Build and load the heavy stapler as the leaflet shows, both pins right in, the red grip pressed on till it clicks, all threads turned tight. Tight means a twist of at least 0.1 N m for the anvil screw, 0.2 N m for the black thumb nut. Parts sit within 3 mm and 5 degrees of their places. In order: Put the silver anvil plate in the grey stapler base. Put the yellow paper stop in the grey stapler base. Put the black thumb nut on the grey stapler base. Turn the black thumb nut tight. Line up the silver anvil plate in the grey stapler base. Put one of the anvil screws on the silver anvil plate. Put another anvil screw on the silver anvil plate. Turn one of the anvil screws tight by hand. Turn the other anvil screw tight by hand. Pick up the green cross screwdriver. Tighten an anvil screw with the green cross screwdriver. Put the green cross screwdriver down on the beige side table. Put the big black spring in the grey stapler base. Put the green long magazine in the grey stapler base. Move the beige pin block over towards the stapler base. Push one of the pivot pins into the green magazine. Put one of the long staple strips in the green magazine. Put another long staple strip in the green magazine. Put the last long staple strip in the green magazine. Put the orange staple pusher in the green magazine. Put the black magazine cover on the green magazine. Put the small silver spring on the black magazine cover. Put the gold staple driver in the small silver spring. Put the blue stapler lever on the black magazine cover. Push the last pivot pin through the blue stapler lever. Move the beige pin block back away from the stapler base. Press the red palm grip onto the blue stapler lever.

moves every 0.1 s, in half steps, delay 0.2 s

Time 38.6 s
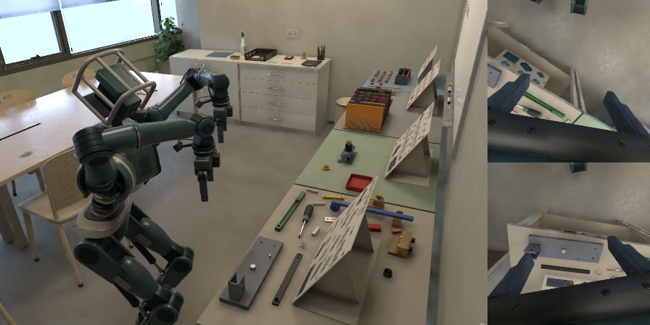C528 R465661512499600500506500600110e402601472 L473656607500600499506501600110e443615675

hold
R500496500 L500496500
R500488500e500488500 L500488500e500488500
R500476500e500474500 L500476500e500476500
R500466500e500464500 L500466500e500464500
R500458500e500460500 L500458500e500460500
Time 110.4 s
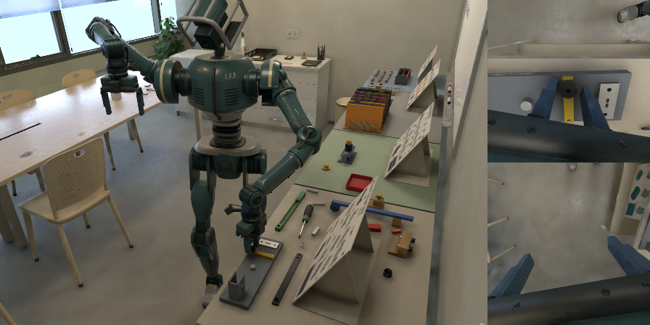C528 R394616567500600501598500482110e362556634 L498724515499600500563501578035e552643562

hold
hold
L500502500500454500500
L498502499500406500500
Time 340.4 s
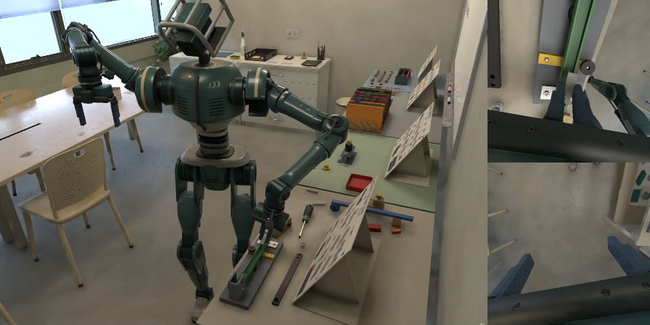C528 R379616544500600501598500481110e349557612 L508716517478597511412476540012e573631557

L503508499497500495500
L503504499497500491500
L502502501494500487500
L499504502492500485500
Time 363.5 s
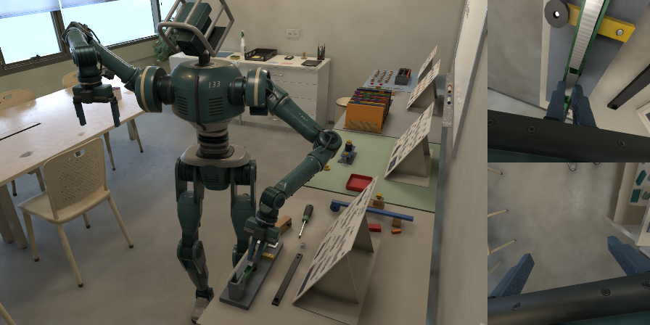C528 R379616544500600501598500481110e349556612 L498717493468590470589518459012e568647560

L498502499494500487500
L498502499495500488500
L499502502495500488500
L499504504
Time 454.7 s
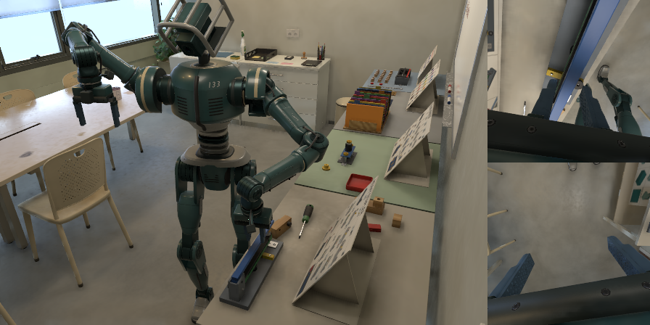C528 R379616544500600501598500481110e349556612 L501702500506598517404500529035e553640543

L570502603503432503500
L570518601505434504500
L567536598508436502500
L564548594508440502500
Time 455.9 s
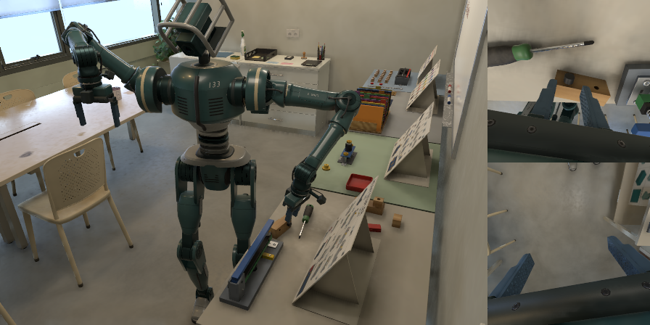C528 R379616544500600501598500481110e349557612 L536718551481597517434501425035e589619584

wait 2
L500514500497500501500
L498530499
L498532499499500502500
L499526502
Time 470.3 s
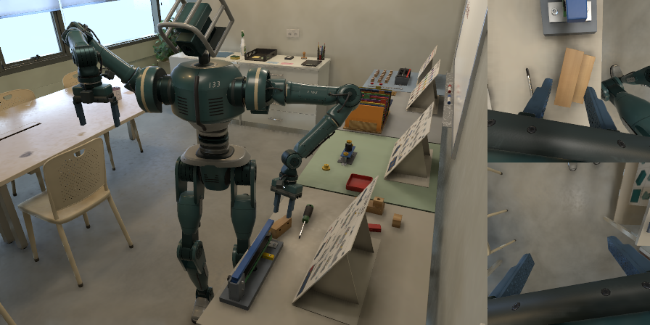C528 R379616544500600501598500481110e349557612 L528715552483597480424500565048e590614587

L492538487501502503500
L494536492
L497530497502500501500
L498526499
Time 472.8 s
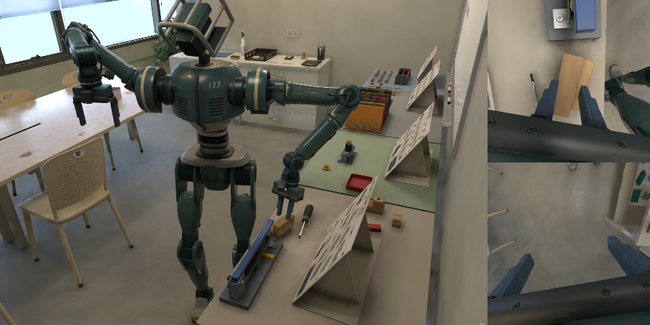C528 R379616544500600501598500481110e349557612 L529712548482597482425499566031e590614586

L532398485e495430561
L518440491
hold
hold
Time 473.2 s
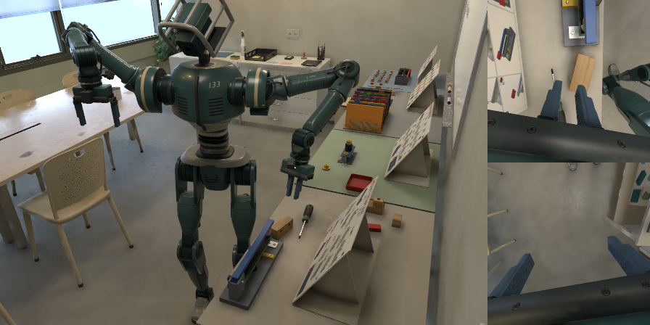C528 R379616544500600501598500481110e349557612 L536691545482597482425499566021e590596599

L491528508500500500527
L480558517498502499500
L470586520
L467600523499502497500
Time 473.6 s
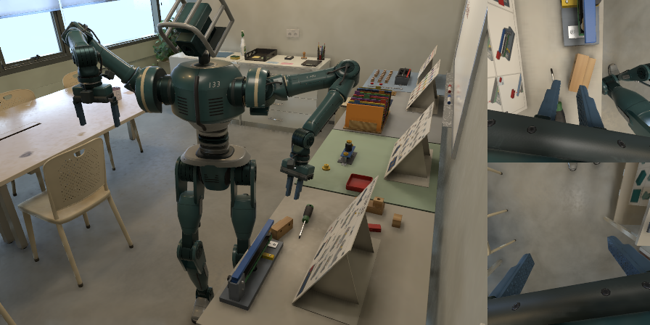C528 R379616544500600501598500481110e349557612 L535693546482597482425499566030e590596599

L475586517
L489562509
L497532503
hold
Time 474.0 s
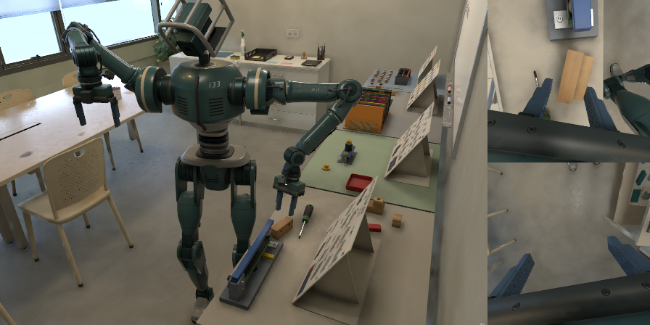C528 R379616544500600501598500481110e349557612 L529713550483597481426500567048e590610589

L500500500
hold
L500502500
L496518494499500502500
L491534489499500504500
L490536491
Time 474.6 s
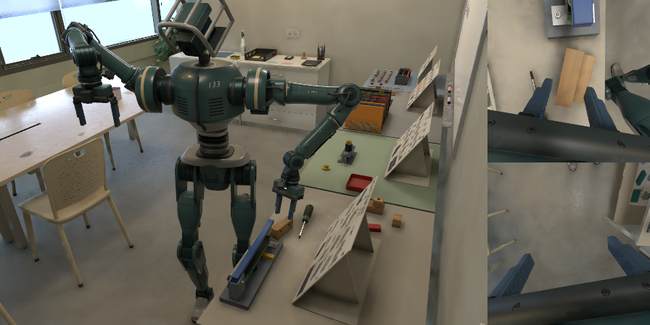C528 R379616544500600501598500481110e349557612 L529715550483597481426500567048e590614587

L494530494
L498528499
L500524500
L500514500
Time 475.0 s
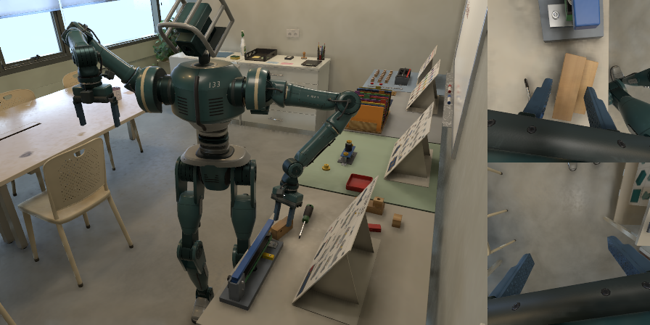C528 R379616544500600501598500481110e349557612 L527723548481596481426499567048e589620584

hold
hold
L500498500500500500473
hold
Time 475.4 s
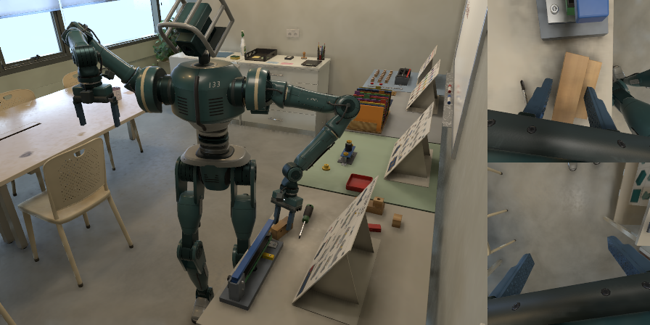C528 R379616544500600501598500481110e349557612 L527726549481596481426499567048e588622583

hold
hold
hold
hold
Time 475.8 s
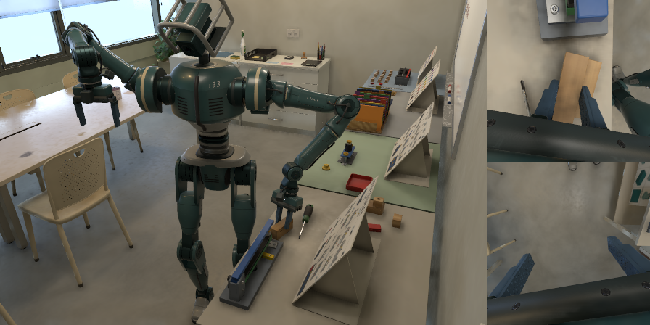C528 R379616544500600501598500481110e349557612 L527726549481596481426499567031e588622583

L500500500500500500492
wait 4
L503476497
L508446496
L518418491
L527400488
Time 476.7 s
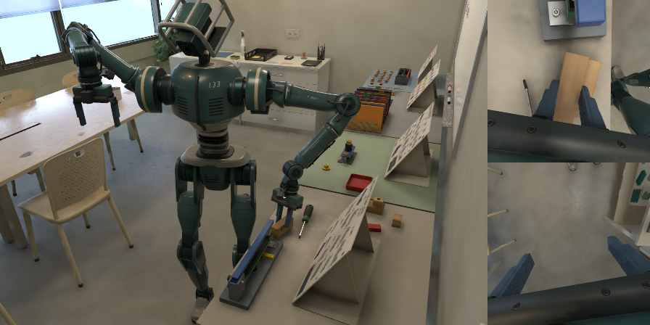C528 R379616544500600501598500481110e349557612 L528722548481596481426499567029e589621584

L530390485499500502500
L530390485
L530392485e494428563
L530400487
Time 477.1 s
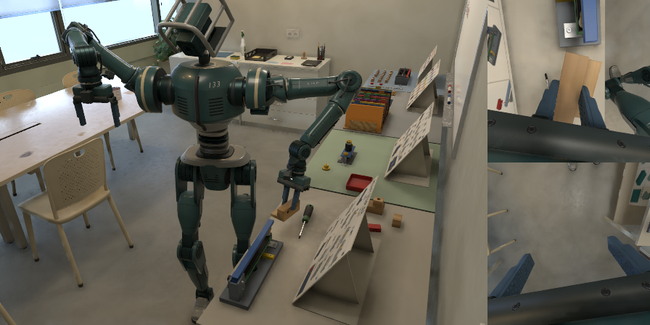C528 R379616544500600501598500481110e349557612 L534700545481596480426499567029e591604593

L522422490
L515448492
L508474496
hold
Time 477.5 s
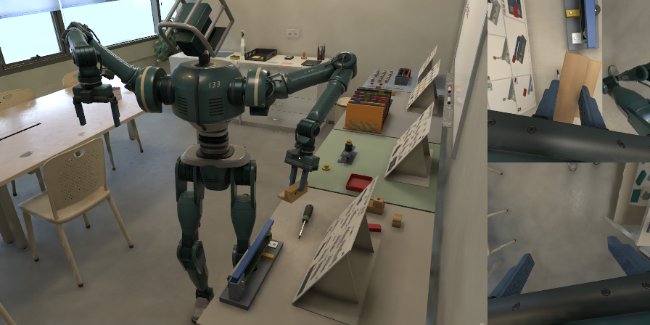C528 R379616544500600501598500481110e349557612 L539682543481596480426499567029e589590605

hold
hold
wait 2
R500508500e500506500 L500506500e500510500
R500520500e500520500 L500520500e500522500
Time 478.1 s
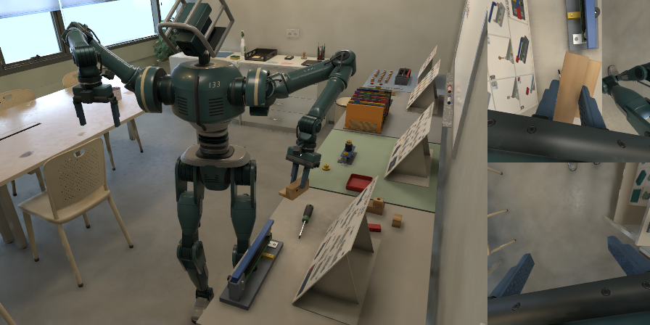C528 R379616544500600501598500481110e349557612 L540678543481596480426499567029e588588607

R500532500e500534500 L501532498e500534500
R500544500e500542500 L499542497e501542498
R500552500e498546499 L498552499e502546494
R500550500e498544499 L500550500e501546496
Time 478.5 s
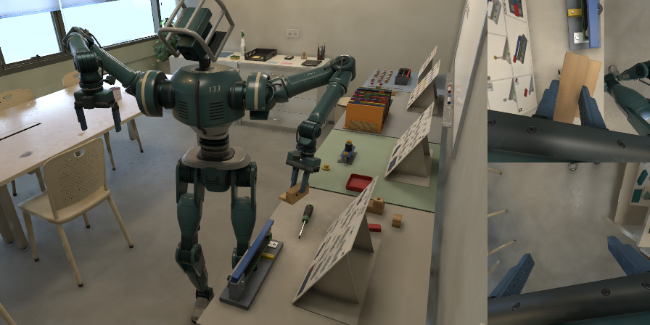C528 R379622544500600501598500481110e349561612 L540684542481596480426499567029e588593607

R500544500e500542500 L502542501e500542500
R500542500e500542500 L502542501e500542500
R500542500e500542500 L499542502e500542500
R500540500e500540500 L500538500e499540502
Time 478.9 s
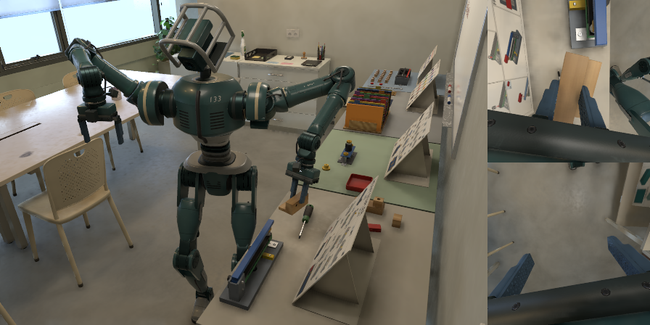C528 R380632544500600501598500481110e348570612 L540694542481596480426499567029e589603606

R498538499e500540500 L500536500e499538502
R500538500e500540500 L500538500e499540502
R500540500e500540500 L500540500e500540500
R500540500e500540500 L500540500e500540500
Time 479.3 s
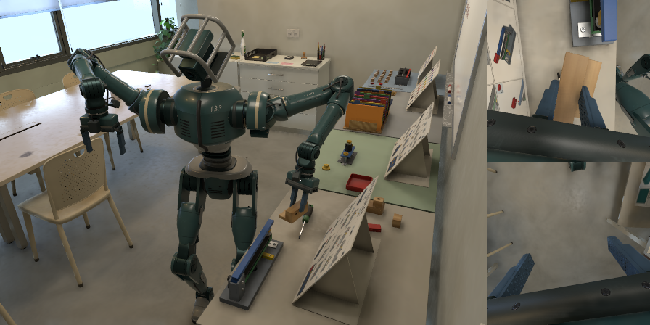C528 R379642544500600501598500481110e348580612 L540704542481596480426499567029e589612606

R500536500e502540501 L500536500e499538502
R500526500e504536501 L500526500e498534508
R500512500e502520501 Le498520506
hold
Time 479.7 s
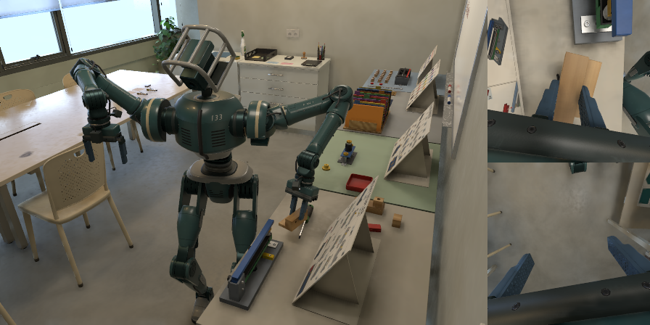C528 R379650544500600501598500481110e348589612 L540712542481596480426499567029e589621607

L500500500
hold
hold
L523490512
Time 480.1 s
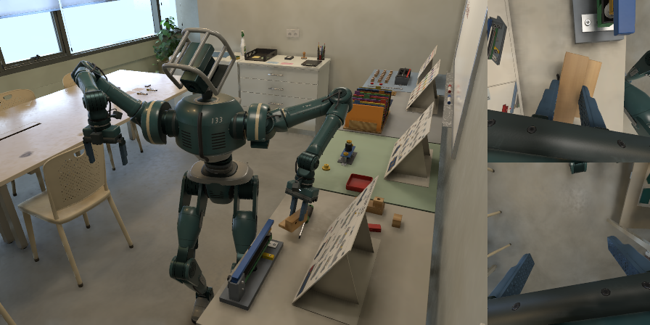C528 R379651544500600501598500481110e349591612 L540713542481596480426499567029e588623607

L550478527
L577466540
L596458548500498500500e461460599
L605456553e460480598
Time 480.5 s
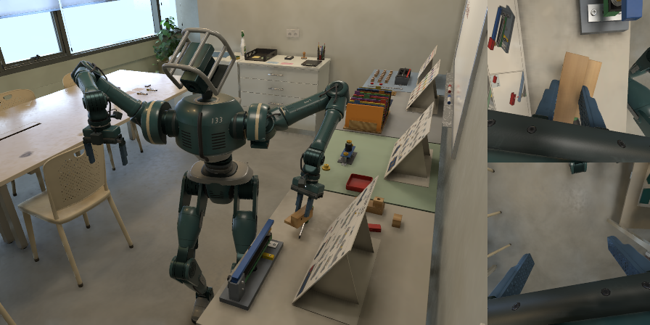C528 R379651544500600501598500481110e349591612 L548710546481596480426499567029e586619613

L605456553501498503500e463494589
L606456549e468504572
L609456546e476508555
L613456541501500498500e484510535
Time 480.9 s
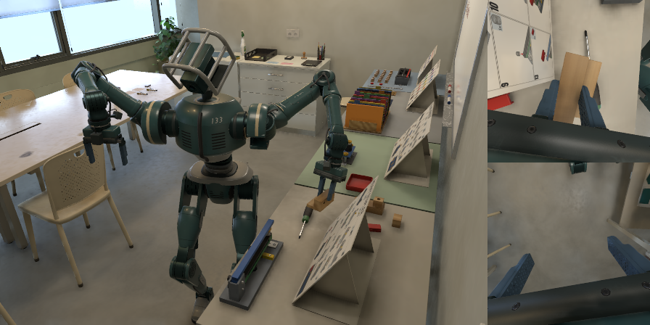C528 R379651544500600501598500481110e349591612 L571700558481596480425499566029e578613634

L615458535501498498500e496514518
L617458523501492498500e508510496
L620460507503488499500e519506475
L621468485503484497500
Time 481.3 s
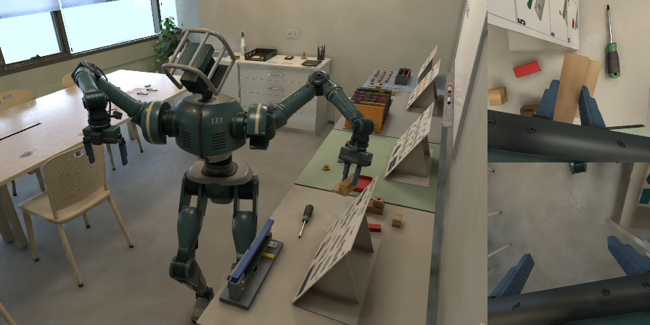C528 R379651544500600501598500481110e349591612 L596690567481596479424499564029e574616643

L616480460501482496500
L598506431501482496500
L578534410501486496500
L552558399501492496500
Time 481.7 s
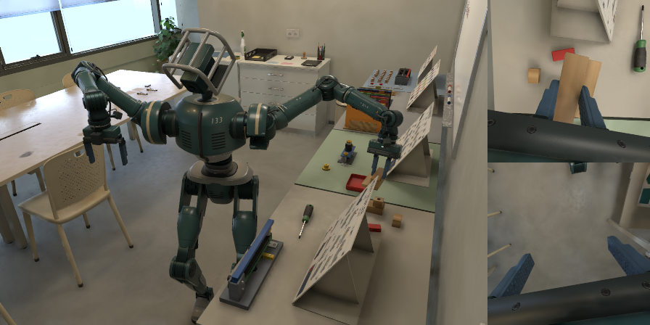C528 R379651544500600501598500481110e349591612 L619684564484596478417499556029e580618633

L529572398
L515580397
L508584399
L503586400
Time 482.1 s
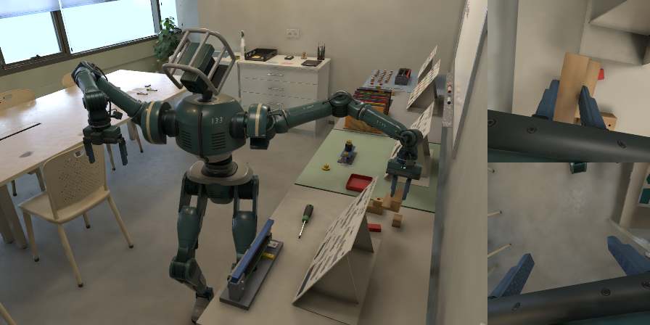C528 R379651544500600501598500481110e349591612 L631697541486597478414499550029e589628611

L503582408
L501572439
L499558470
L499532489
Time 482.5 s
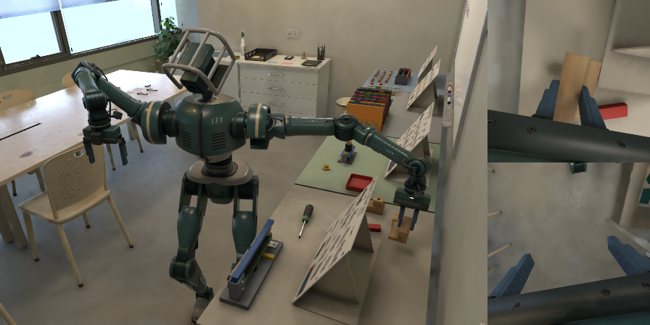C528 R380651544500600501598500481110e349591612 L633715521486597478413499550029e591643590

hold
hold
L498500499
hold
hold
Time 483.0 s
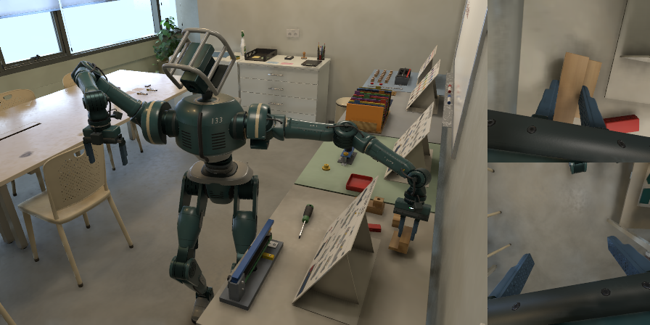C528 R379651544500600501598500481110e349591612 L633720519487597478413500550029e589648584

L500502500
L500506500
L500508500498500499500
L500510500
L500508500
L500510500
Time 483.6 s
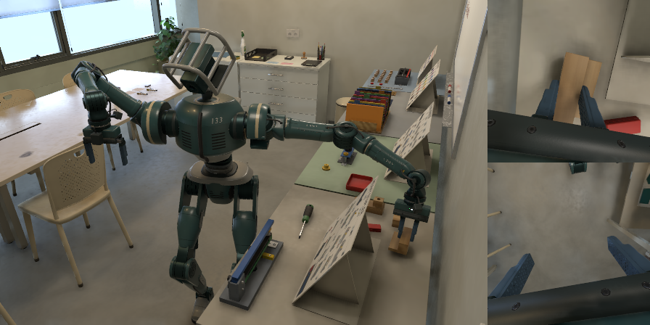C528 R379651544500600501598500481110e349591612 L633722519487597478413500550029e589649584

L500510500498500499500
L500508500
L500506500
L500508500
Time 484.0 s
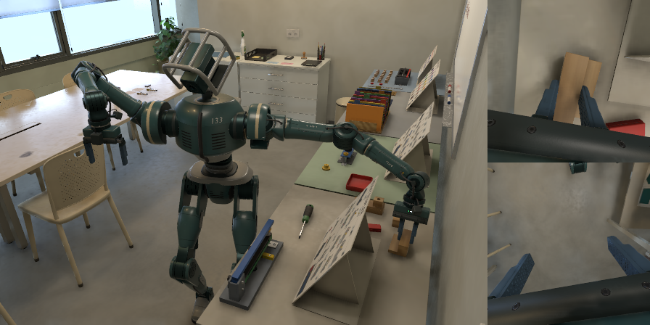C528 R379651544500600501598500481110e349591612 L633724519487596477413501550029e589649584

L500510500
L500508500
L500500500
hold
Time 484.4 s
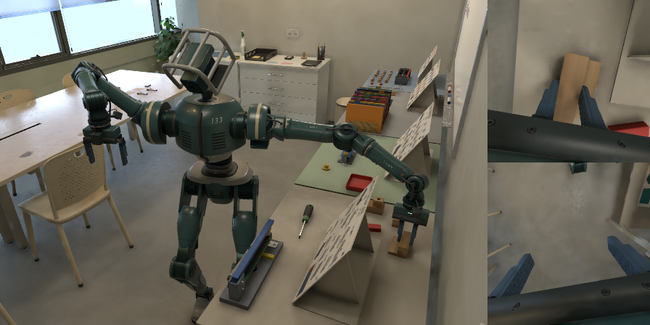C528 R379651544500600501598500481110e349591612 L633726519487596476413501550029e589650583

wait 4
L500500500500500500515
L498500499
hold
hold
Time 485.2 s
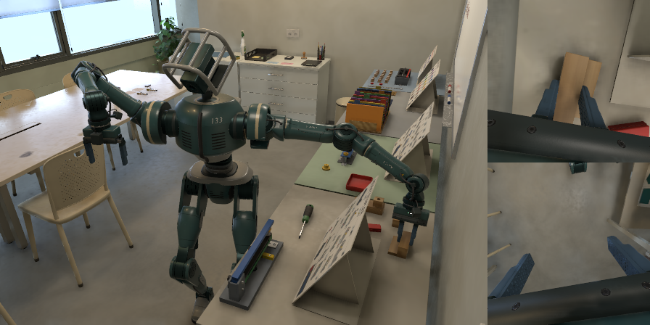C528 R379651544500600501598500481110e349591612 L633726519487596476413501550032e589650583

hold
hold
L504472506500500500504
L508448515
L506452540503490503500
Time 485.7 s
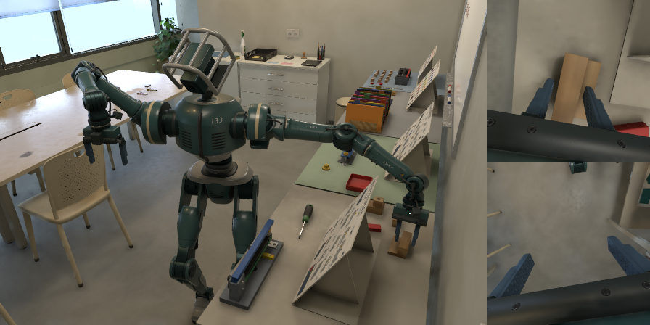C528 R379651544500600501598500481110e349591612 L632726519487596476413501550044e589650583

L500472557506478506500
L492488550513456511500
L481500532520436517500
L472506522522428518500
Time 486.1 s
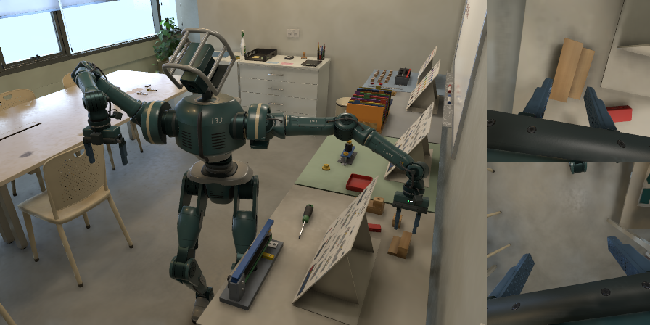C528 R379651544500600501598500481110e349591612 L634717527487597478410498543048e591642591

L467508523522426516500
L467506525523426514500
L463508524523426512500
L463508524524426510500
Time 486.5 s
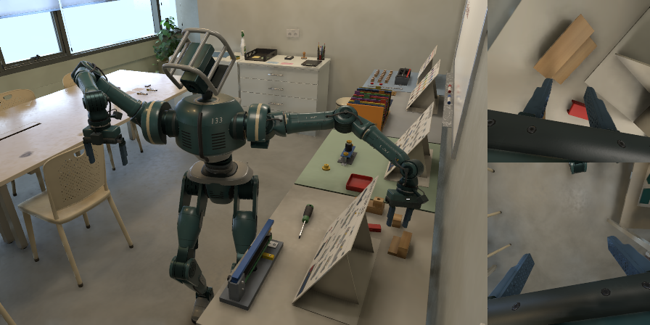C528 R379651544500600501598500481110e349591612 L628718533485598485402483491048e591637595

L467506525525426508500
L470504522525426508500e498488506
L471504524525426506500e498488508
L470500541526426504500e496474513
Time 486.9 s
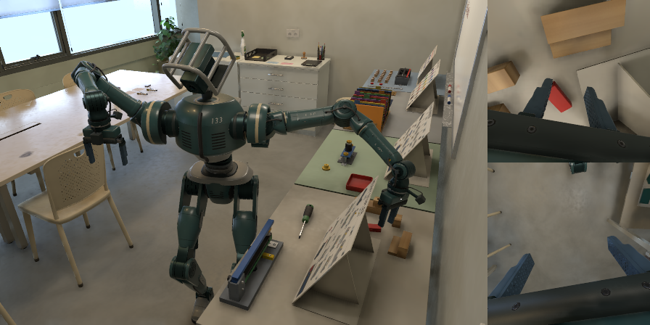C528 R379651544500600501598500481110e349591612 L620719538483598494424483437048e590632597

L468498553525432502500
L479510544516452501500
L491524527508474501500
L499520510504490501500
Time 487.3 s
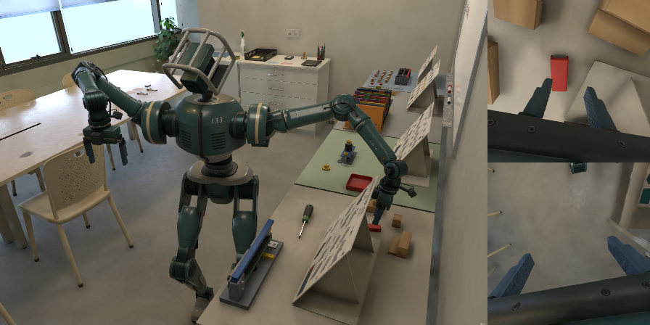C528 R379651544500600501598500481110e349591612 L613719547481598502469496405048e589626600

hold
hold
hold
L499516497498500499500
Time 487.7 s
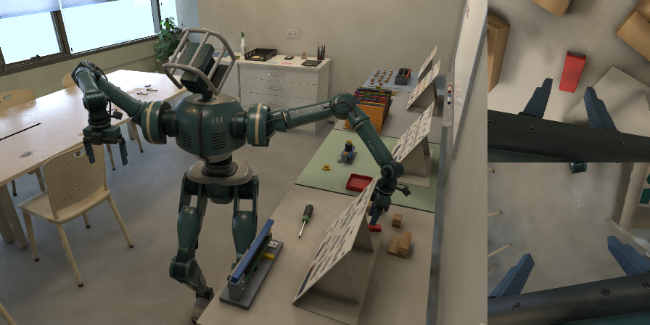C528 R380651544500600501598500481110e349591612 L612723550480598504481500402048e589626600

L497530497
L499532497498500499500
L500528500
L500524500
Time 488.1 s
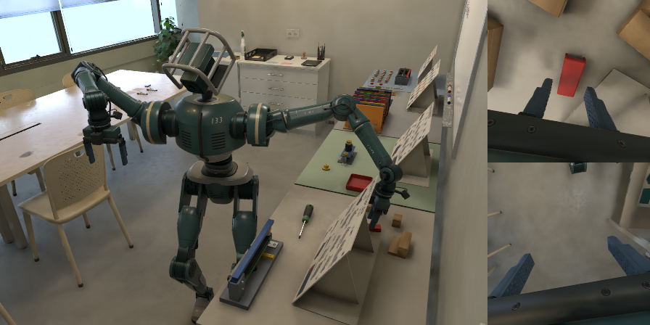C528 R379651544500600501598500481110e349591612 L612727550480598503481499402048e589627599

L500520500
L502512501
hold
hold
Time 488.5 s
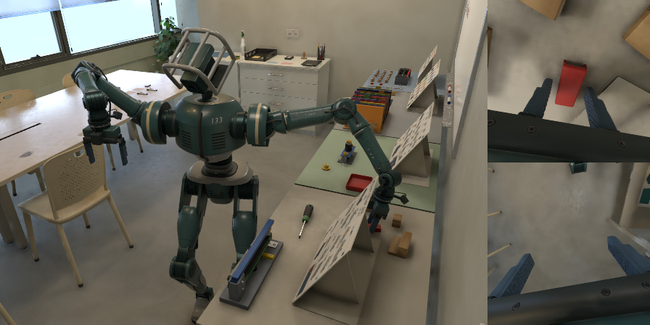C528 R379651544500600501598500481110e349591612 L612732550480598502481499402048e590630597

L498500499500500500473
hold
hold
hold
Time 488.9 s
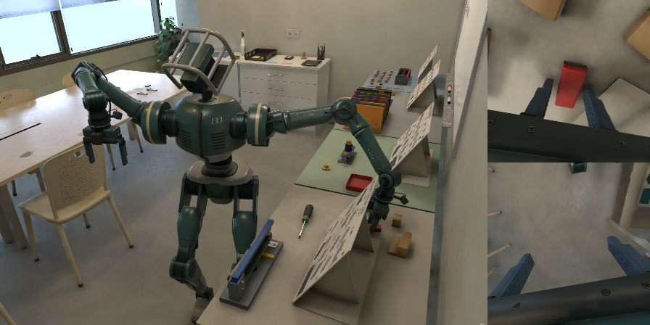C528 R379651544500600501598500481110e349591612 L612732550480598502481499402046e590631597

hold
hold
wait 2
L503476509499506497500
L508450526499514497500
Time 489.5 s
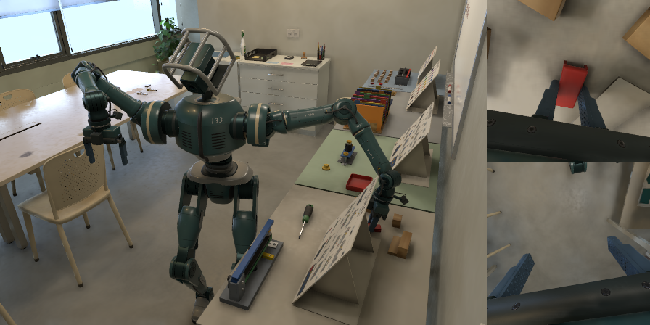C528 R379651544500600501598500481110e349591612 L612732550480598502481499402029e590630597

L517432558497526497500
L517428583497538497500
L497422587497548497500e470430572
L467424575499554496500e460430577
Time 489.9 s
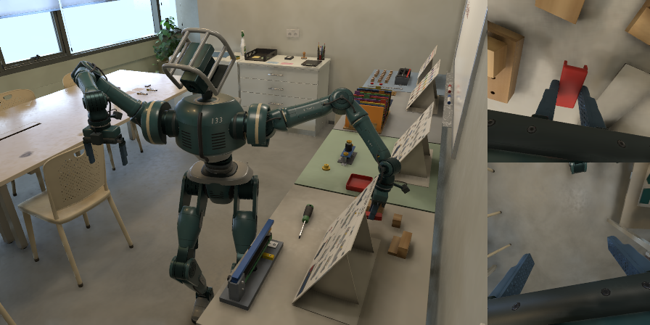C528 R379651544500600501598500481110e349591612 L614721559483599503466498406029e588622603

L428438548499550496500
L397456519499544497500
L384470494501538498500
L381476478501534498500
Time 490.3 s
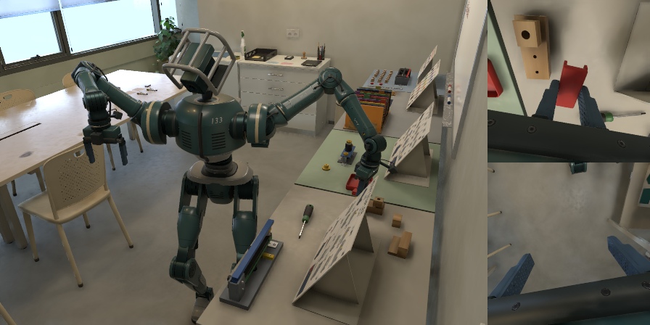C528 R379651544500600501598500481110e349591612 L604706572489599507433498425029e580607618

L381482465503534499500
L384488456503538499500e499490472
L386492448502544501500
L390492445502550501500
